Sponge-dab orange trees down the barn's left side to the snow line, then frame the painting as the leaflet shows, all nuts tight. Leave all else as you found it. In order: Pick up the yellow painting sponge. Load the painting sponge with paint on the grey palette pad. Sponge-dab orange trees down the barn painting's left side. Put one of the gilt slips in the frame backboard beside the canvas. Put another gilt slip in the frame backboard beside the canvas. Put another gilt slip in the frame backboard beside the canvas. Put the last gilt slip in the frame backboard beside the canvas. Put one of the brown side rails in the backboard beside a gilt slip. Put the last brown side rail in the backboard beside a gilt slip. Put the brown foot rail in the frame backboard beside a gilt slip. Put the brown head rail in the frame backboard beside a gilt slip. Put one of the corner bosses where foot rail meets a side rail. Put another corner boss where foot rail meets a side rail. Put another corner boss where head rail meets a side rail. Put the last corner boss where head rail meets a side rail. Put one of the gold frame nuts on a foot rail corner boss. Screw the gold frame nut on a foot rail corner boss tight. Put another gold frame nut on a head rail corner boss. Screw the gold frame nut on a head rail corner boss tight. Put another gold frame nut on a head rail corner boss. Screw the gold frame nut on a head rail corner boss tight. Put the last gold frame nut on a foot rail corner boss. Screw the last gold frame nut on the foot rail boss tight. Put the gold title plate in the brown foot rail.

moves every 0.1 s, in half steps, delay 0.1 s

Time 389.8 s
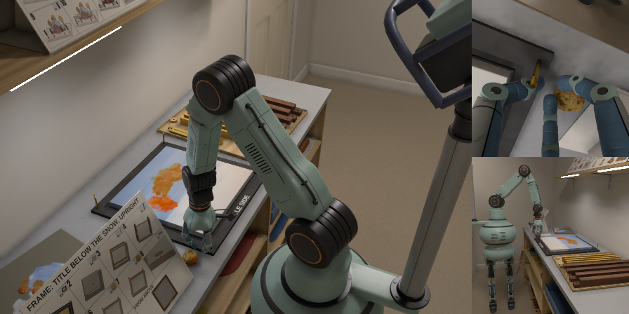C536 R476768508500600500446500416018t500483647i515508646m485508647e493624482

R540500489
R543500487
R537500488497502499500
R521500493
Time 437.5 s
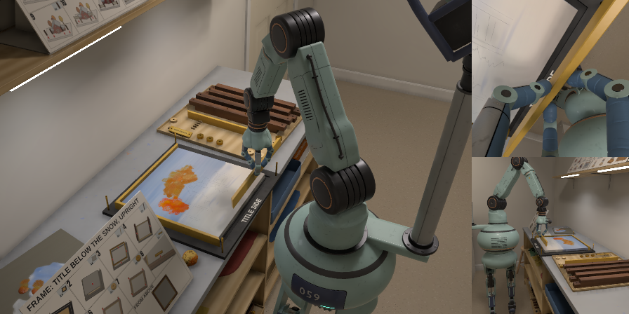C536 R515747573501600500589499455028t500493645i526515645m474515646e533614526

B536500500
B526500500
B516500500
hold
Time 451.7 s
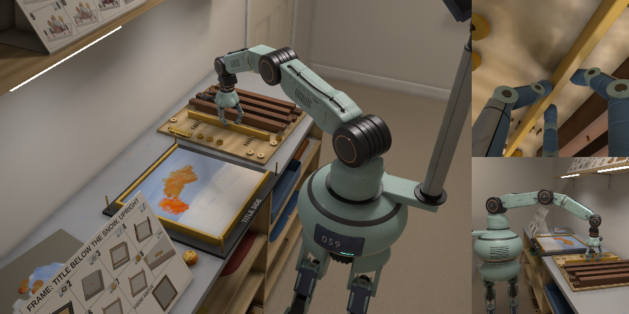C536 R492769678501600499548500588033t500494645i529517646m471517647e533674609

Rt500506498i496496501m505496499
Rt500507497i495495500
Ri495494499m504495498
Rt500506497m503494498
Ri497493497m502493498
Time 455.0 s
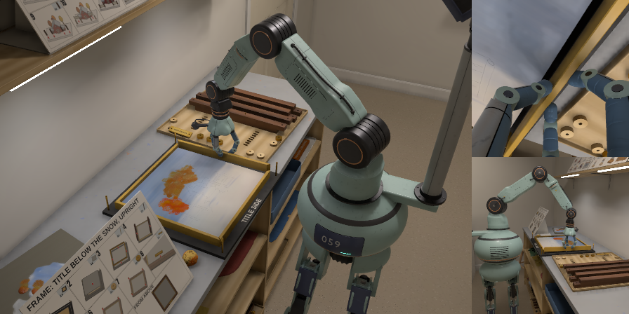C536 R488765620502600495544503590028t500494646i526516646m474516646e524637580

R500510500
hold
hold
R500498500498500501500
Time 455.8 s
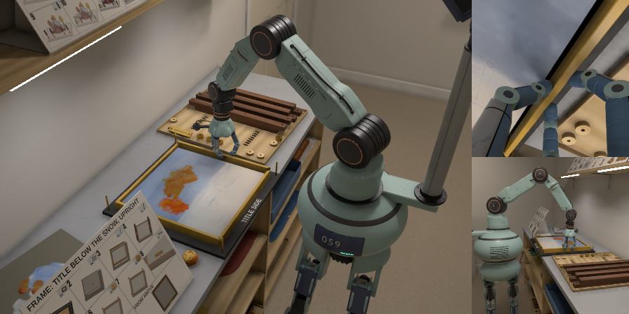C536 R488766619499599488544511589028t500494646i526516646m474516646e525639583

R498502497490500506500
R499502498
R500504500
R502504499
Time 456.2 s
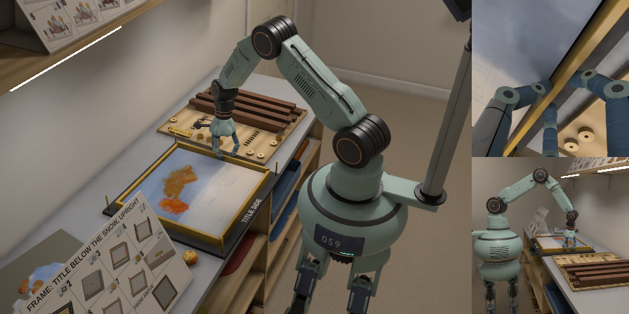C536 R488767619496599484544516588028t500494646i526516646m474515646e526640584

hold
R498502501
R497502502502500499500
R500504500503500498500
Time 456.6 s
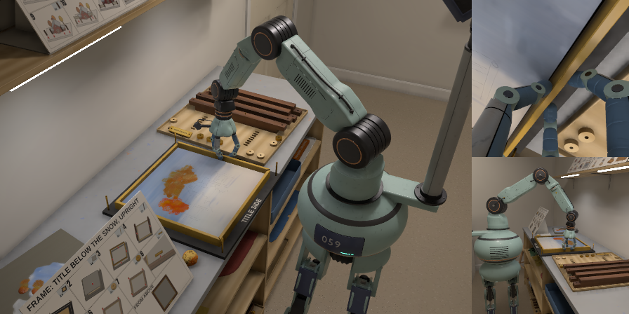C536 R488767619496599484544516588028t500494646i525516646m473515646e526640585

R502504499503500498500
R500502500503500498500
R497500502503500498500
R498502501
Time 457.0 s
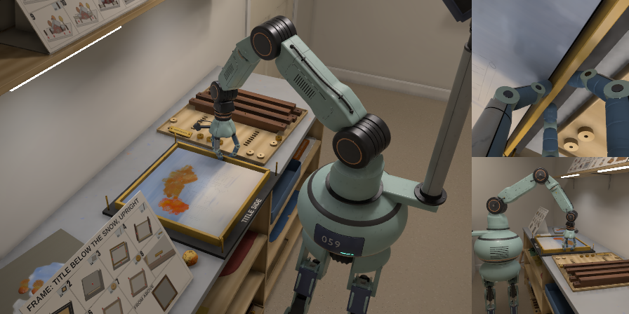C536 R488768619498599486544513589028t500494646i525515646m473515646e525640584

R502502499502500499500
R499502498
R499502498502500499500
R499502498
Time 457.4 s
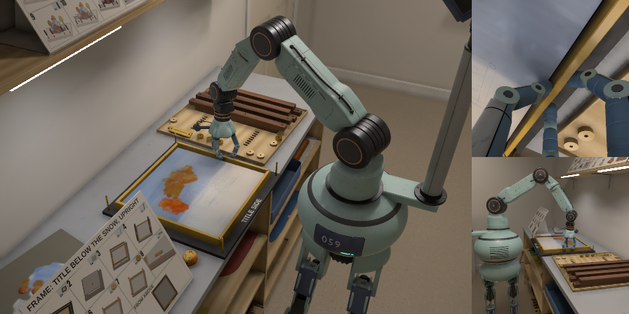C536 R488768619498599488544512589028t500494646i525515646m473515646e525640583

hold
hold
hold
R501500502497500502500
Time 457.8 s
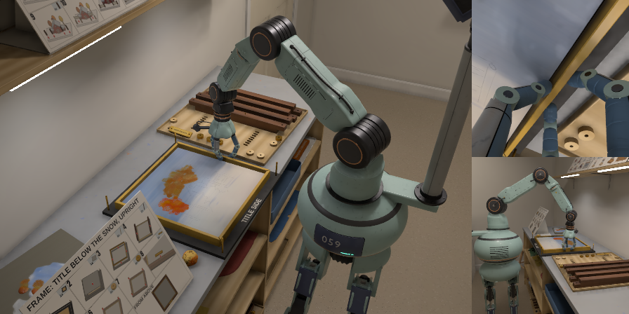C536 R488768618498599488544511589028t500494646i525515646m473515646e525639583

R504498503495500503500
R507498501
R506500499500500500500
R501500502502500499500
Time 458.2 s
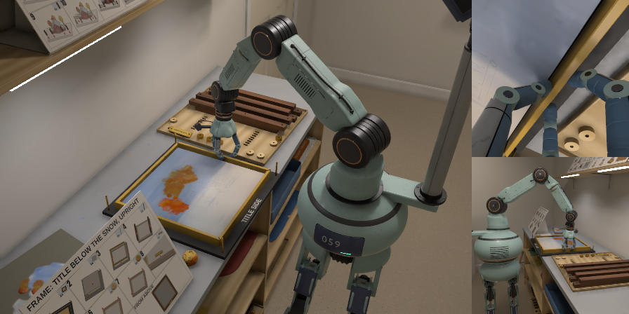C536 R489768619497599486544514589028t500494646i526515646m473515646e526639584

R497500502
R500502500502500499500
R505502497
R501500497498500501500
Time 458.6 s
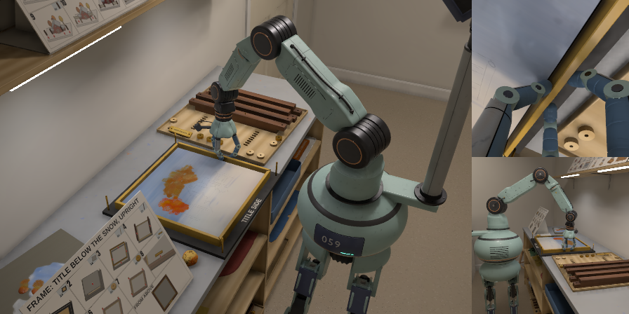C536 R489768619498599487544513589028t500494646i526515646m474515646e525639583

R497500499
R498500501500500500500
R499500498503500498500
hold
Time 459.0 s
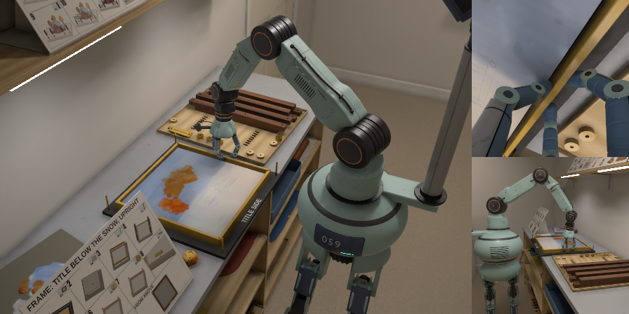C536 R488768618497599487544513589028t500494646i526515646m474515646e525640584

R499500498502500499500
hold
hold
Rt500492499i510506500m490506500
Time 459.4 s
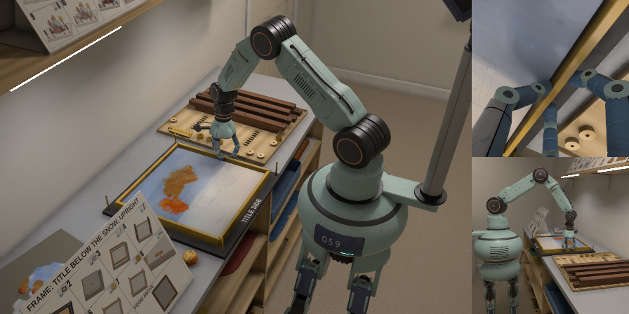C536 R488768618498599488544511589028t500494646i526515646m474515646e525639583

Ri509505500m491505500
Rt500492498i509505499m491506499
Rt500493501i507504500m493504500
Rt500496502i503502501m498501501
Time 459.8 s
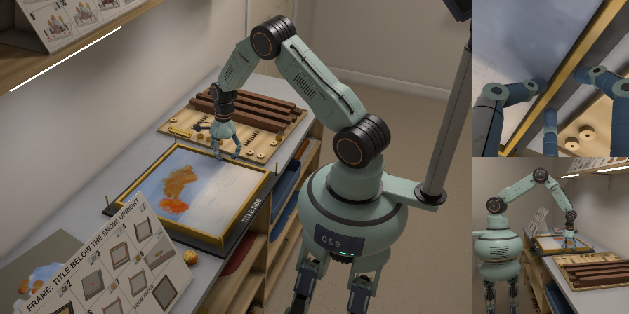C536 R488768618498599488544511589048t500485644i535520645m465521645e525639583

Rt500499502i500500501
hold
Rm501499500
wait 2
R500478500m501500500
R501452502
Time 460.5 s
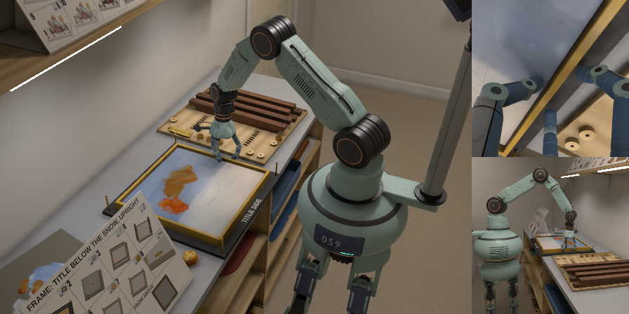C536 R488768618498599488544511589051t500483647i536521646m463521647e525639583

R502426512
R505416529502500499500
R507440565503500498500
R510472600505502497500
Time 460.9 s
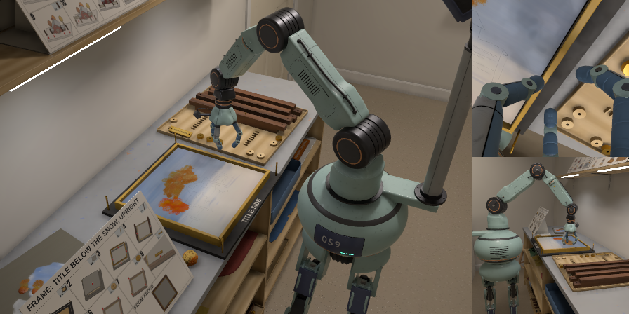C536 R489752623498599490544510589050t500483647i536521646m464521647e531632581

R512494617505502497500
R514502620506502499500
R515504618506502499500
R514504616508502498500
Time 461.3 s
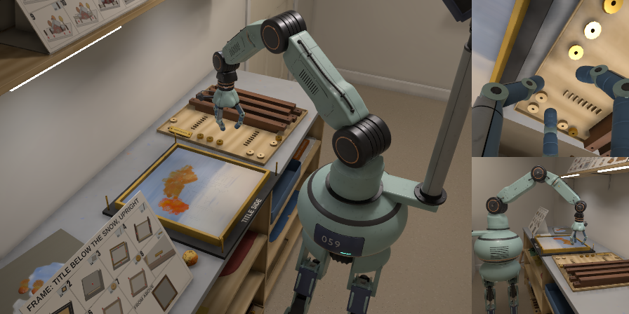C536 R491750645499600493546507589050t500483647i536521646m464521647e533639591

R513504614509502500500
R511504606507502501500
R510504584506502499500
R506502556
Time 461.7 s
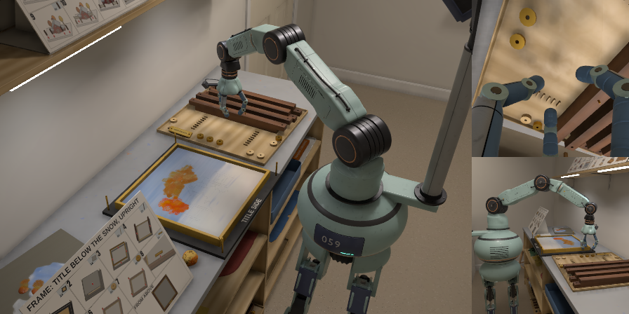C536 R494751670500600497547503588050t500483647i536521646m464521647e535654604

R502502529
R500502509503500501500
hold
hold
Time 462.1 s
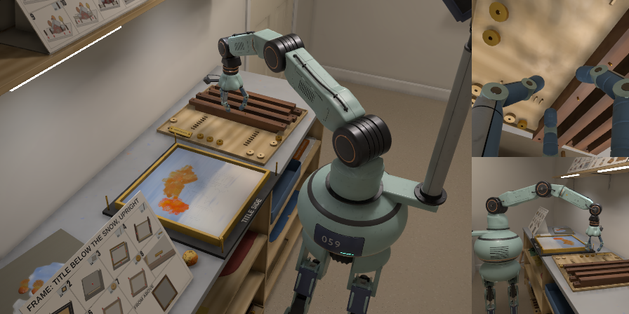C536 R495751678501600499548501588050t500483647i536521646m464521647e536662608

hold
hold
B497500500
B488500500
B475500500
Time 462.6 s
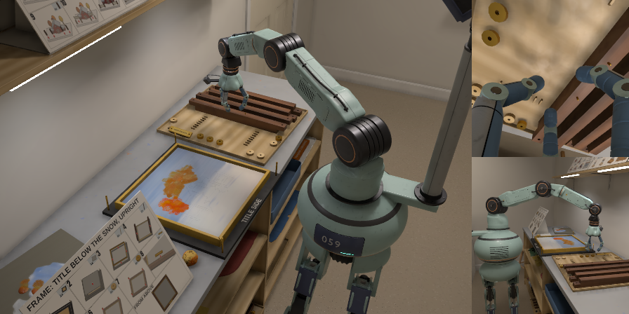C536 R495751678500600499548500588050t500483647i536521646m464521647e536661608

B463500500
B452500500
B445499500
B440499500
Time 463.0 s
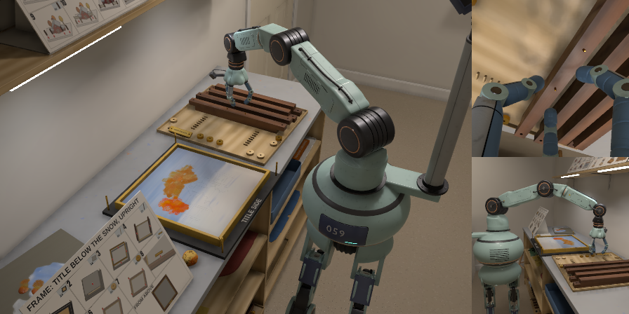C536 R501751692500600499548500588050t500483647i536521646m464521647e543661621

B438500499
B440500499
B445500500
B452500500
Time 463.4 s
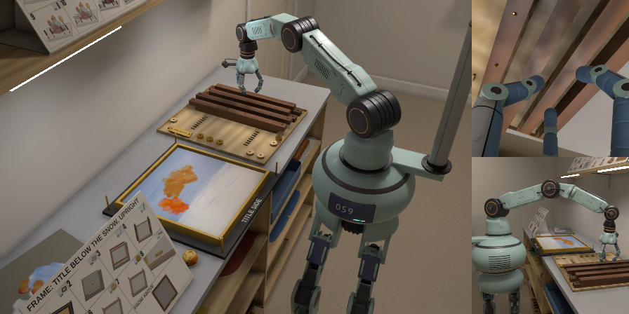C536 R513751717500600499548501588050t500483647i536521646m464521647e554661646

B462500500
B474500500
B486500500
hold
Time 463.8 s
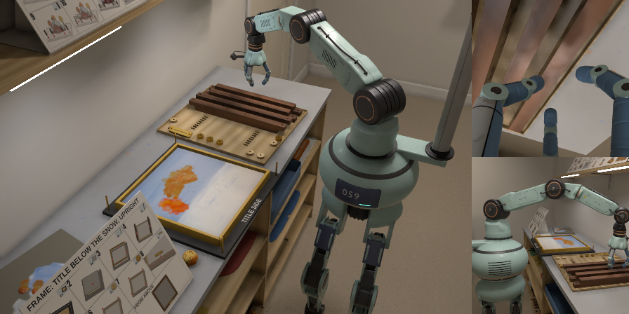C536 R520751733500600499548501588050t500483647i536521646m464521647e561661662

hold
hold
R501500502
hold
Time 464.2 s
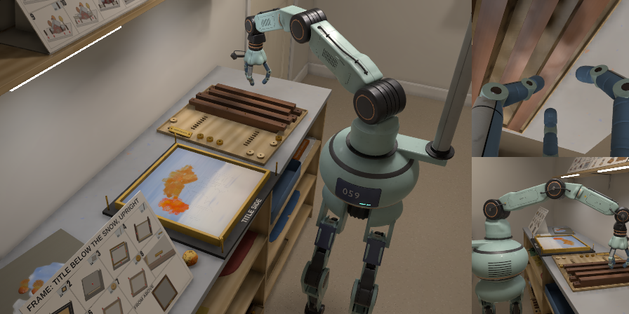C536 R520751733500600499548500588050t500483647i536521646m464521647e561661663

hold
hold
Rt500492500i511506500m489506500
Ri514508500m486508500
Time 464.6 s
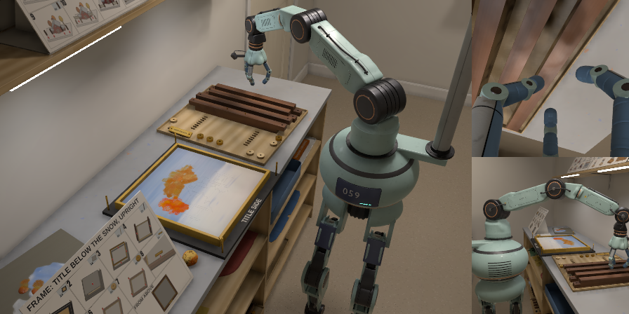C536 R520751734500600499548500588050t500483647i536521646m464521647e561661663

Rm488507500
hold
hold
hold
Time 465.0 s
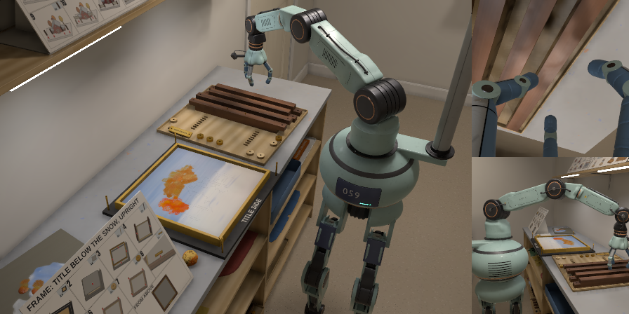C536 R520751734500600499548500588077t500475647i549529646m451529647e561661663

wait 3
R500526500
R500554500
R500564500
R500558500
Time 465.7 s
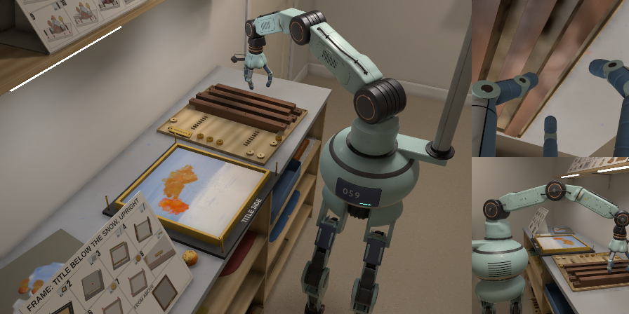C536 R520757734500600499548501588077t500475647i550529646m450529647e561664664

R502548499
R502532499
R500516500
hold
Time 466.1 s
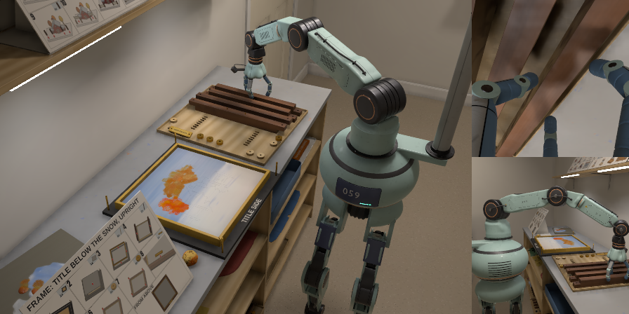C536 R521767734500600499548501588077t500475647i550529646m450529647e560670665

hold
hold
Rt500510501i491495500m509494500
hold
Rt500511500
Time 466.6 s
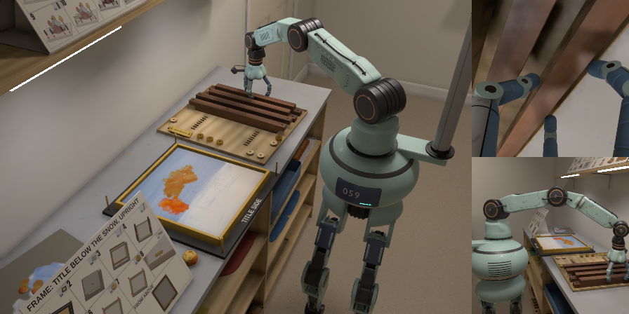C536 R521768734500600499548500588067t500480648i545526647m455526647e560670665

Rt500512497i497498500
Rt500516495i497497500m504497499
Rt500518493i496494500m505495499
Rt500519491i495491500m507492499
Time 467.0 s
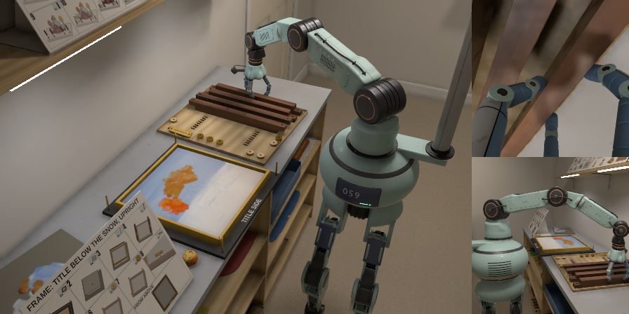C536 R521768734500600499548501588059t500487648i542528647m458527647e560670665

Rt500519489i494486500m508488499
Rt500518488i493482499m508484498
Rt500516489i491481498m509481498
hold
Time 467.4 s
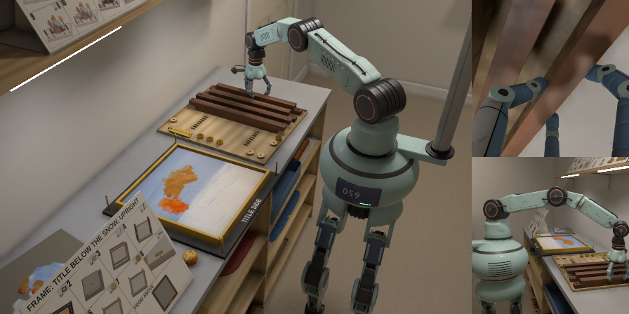C536 R521768734500600499548500588058t500487647i541527647m459527646e560670665

hold
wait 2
R499500498
hold
hold
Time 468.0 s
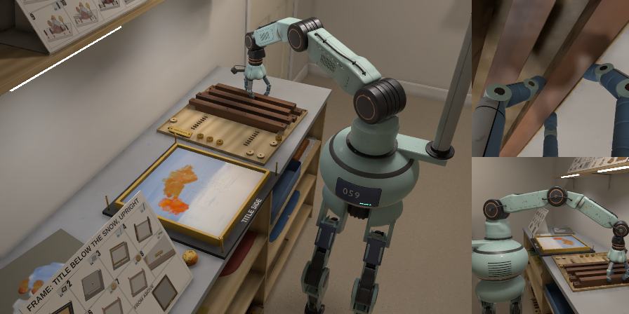C536 R521768734500600500548500588057t500485647i541524647m459524647e560670665

hold
R499472498
R501440497
R498410492
R495396480
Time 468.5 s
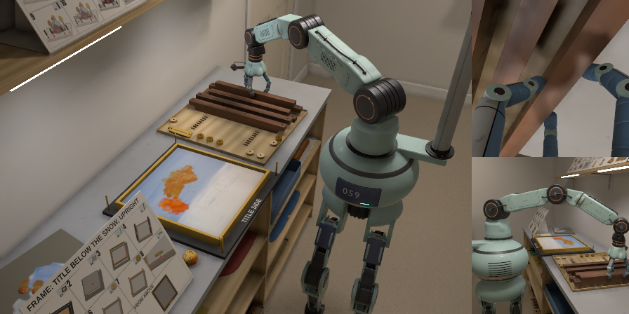C536 R520762733500600499548500588057t500485647i541524647m459524647e560666664

R485416444
R474450409
R468480390
R467494383499498498500
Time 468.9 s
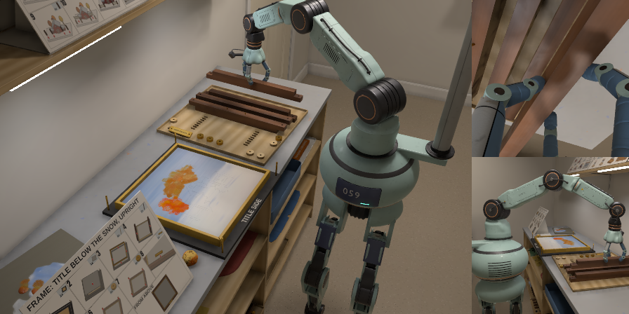C536 R517745722500600500548500588057t500485647i541524647m459524647e560648655

R467500383
R467500383
R467500383
R468500385500498500500
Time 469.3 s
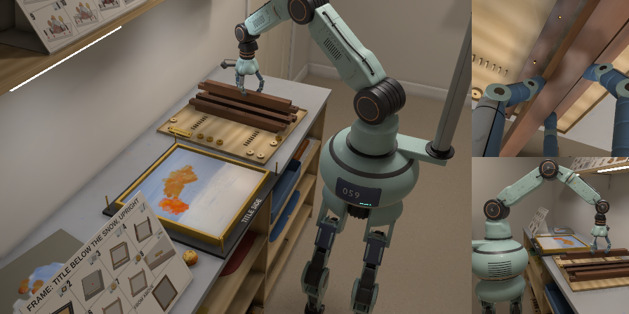C536 R510745696501600500547500588057t500485647i541524647m459524647e556635639

R467500383
R467500383
R469500382
R468500385497498499500
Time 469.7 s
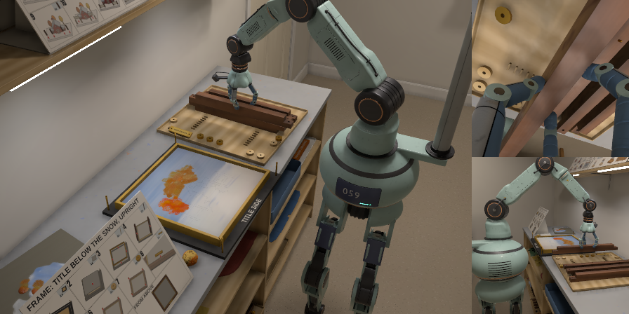C536 R503745670501600501546499589057t500485647i541524647m459524647e552627624

R467500383
R468500385
R467500383498498501500
R470500389
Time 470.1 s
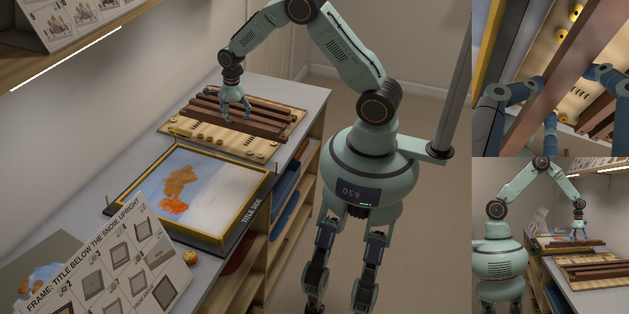C536 R496746644501600500545499589057t500485647i541524647m459524647e549624610

R475500406
R482498435
R489498467
hold
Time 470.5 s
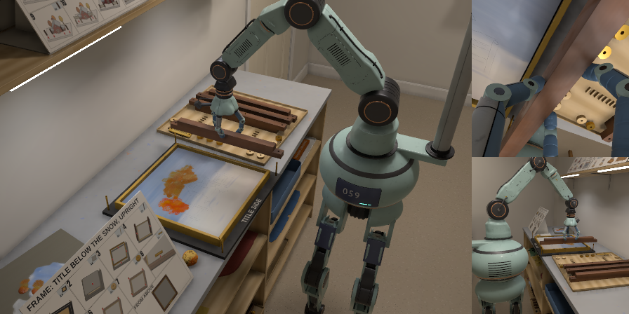C536 R490746623501600500544499590057t500484647i541524647m459524647e547623599

R500498500
hold
R500500500
R501514502503500498500
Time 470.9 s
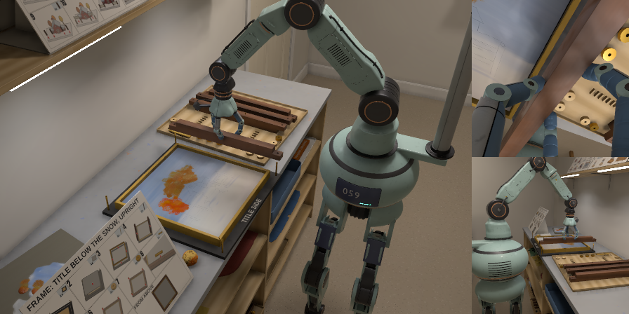C536 R490746622501600500545500590057t500485647i541524647m459524647e547623599

R502524503505500497500
R501518502
hold
hold
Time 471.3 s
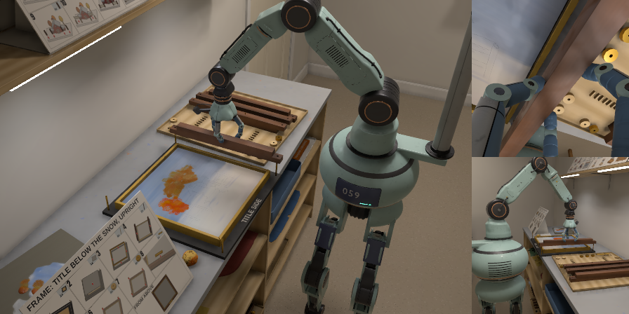C536 R490750623502600502545497589057t500485647i541524647m459524647e545625599

hold
R498500501
R498504501501500502500
R500506500
R502504499500498500500
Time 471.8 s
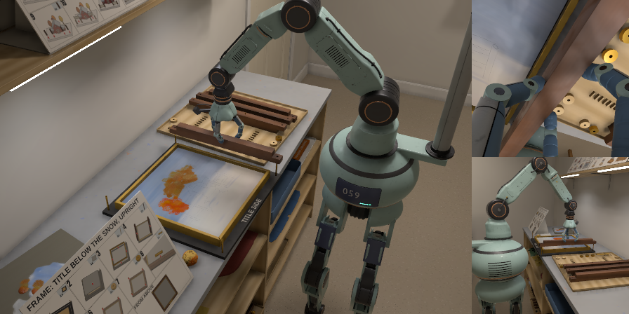C536 R490750623501600502545497589057t500485647i541524647m459524647e545625599

R502502499
R498500501
R497500502
R497500502500502500500
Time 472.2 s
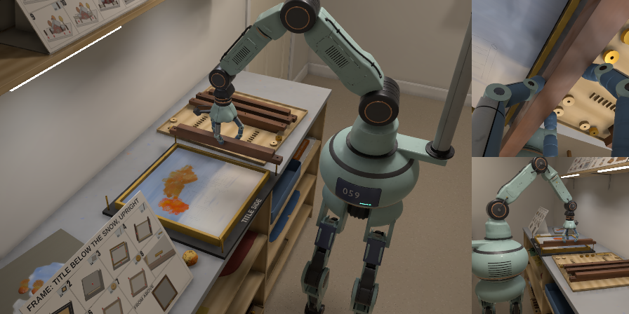C536 R490751623501600502544497590057t500485647i541524647m459524647e544626600

R500500500
R503500498
R503502498
R502504499
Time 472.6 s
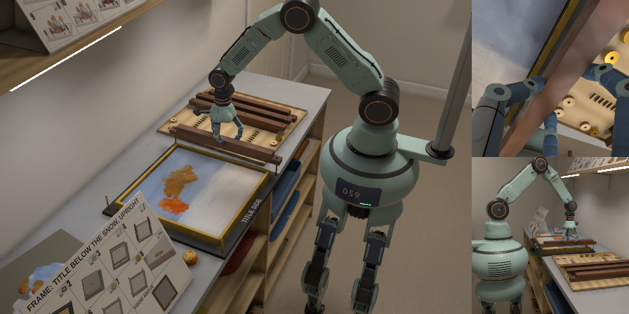C536 R490752623501600502545497589057t500484647i541524647m459524647e544626600

R500504500
hold
hold
hold
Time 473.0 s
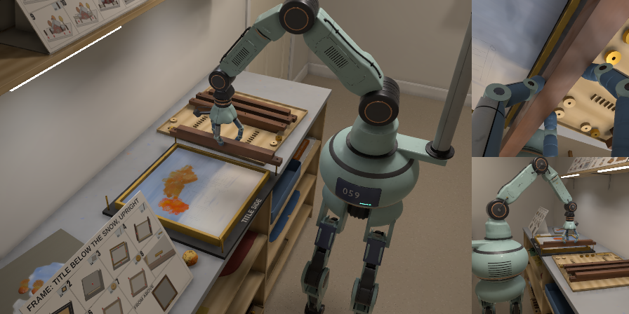C536 R490753623501600502545497589057t500484647i541524647m459524647e544626600

R500518500
R500536500
R500544500
R501544502
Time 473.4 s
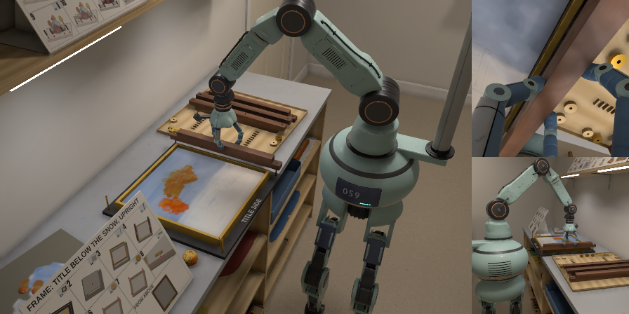C536 R490758623501600502545497590057t500484647i541524647m459524647e542629600

R501536502
R500524500
hold
hold
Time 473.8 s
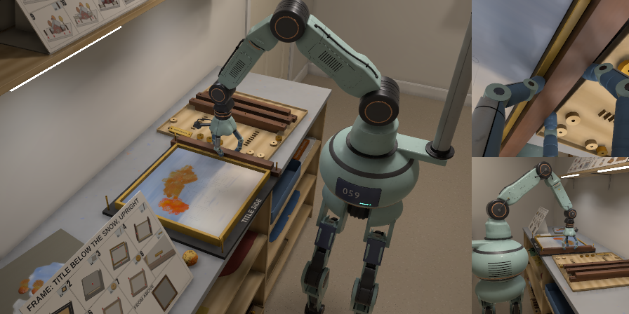C536 R490765623501600502544498590057t500485647i541524647m459524647e538633601

Rt500507499i500499499m500499500
Rt500510498
Rt500499500i508504500m491504500
R501504502t500492497i515505499m485505499
Rt500492498i517504499m482504499
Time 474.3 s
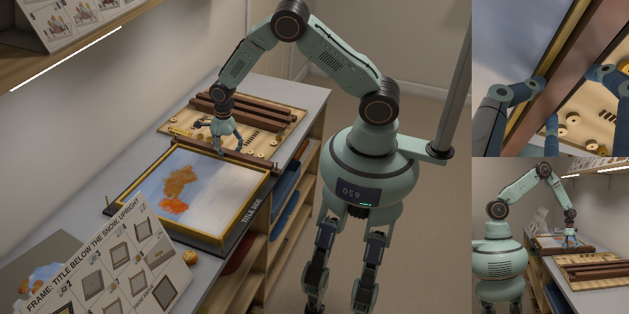C536 R490765623501600502545498590061t500486648i543527647m457527647e538633601

R500504500t500492497i508502500m490503499
Rt500490498i497500500m502500500
Rt500487500i493498501m508498501
Rt500496502
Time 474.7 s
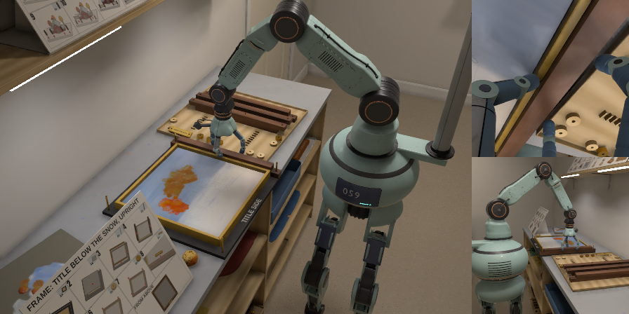C536 R490765623501600502545498590086t500475644i556531647m443531646e538634601

Rt500503502i497499500m504499500
Rt500507502
Rt500505501
hold
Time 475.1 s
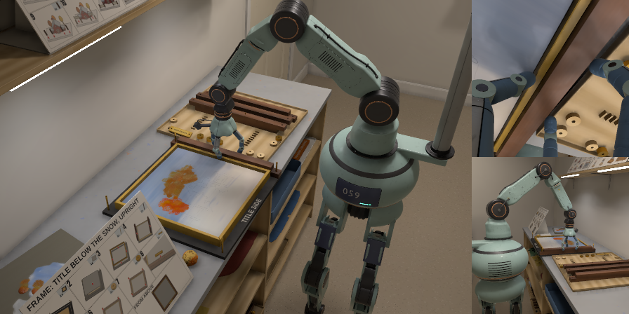C536 R490765623501600502545497590079t500473646i550529647m450529647e537634601

hold
hold
hold
R500474500
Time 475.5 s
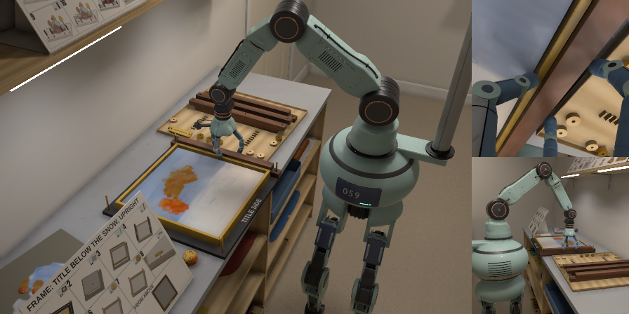C536 R490765623501600502545497590077t500475647i550529647m450529647e538634601

R501448506
R509430529
R515428560
R523454595
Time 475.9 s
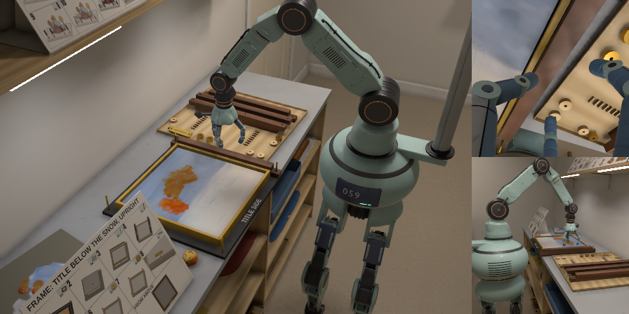C536 R491753628501600502545498589077t500475647i550529647m450529647e543628602

R529486617
R530500628500502500500
R532502627
R533502624500502500500
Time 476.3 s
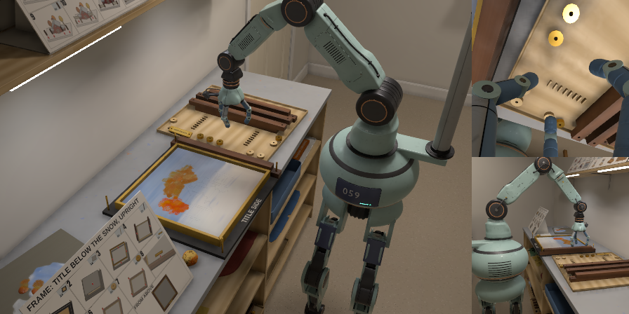C536 R497750653501600501545498589077t500475647i550529647m450529647e548627614

R531502625
R531504625
R532502627500502500500
R532502627
